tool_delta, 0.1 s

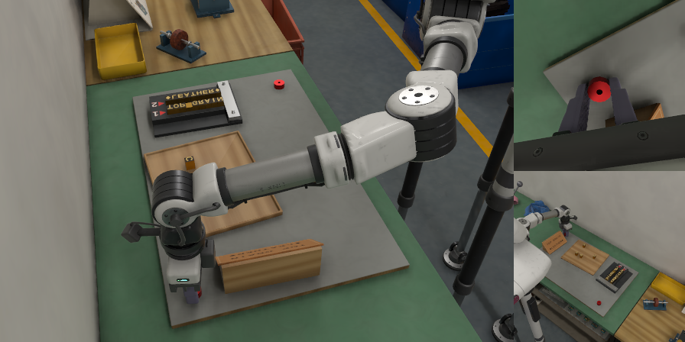R -132 745 502, -1 100 0, -3 -1 100, 26. Base. Camera 772, -2 68 73, 100 3 0

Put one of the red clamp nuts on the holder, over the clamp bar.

R500500492500500500475 B500500500
